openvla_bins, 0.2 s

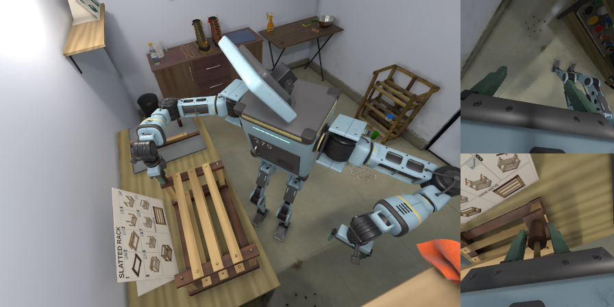R -321 113 1012, 10 63 77, -16 -76 64, 42. L 465 379 864, 9 63 77, -80 -42 43, 110. Base. Camera 1084, -9 -63 -77

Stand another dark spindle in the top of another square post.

126 115 112 128 128 128 97 128 128 128 128 128 128 255 128 128 128
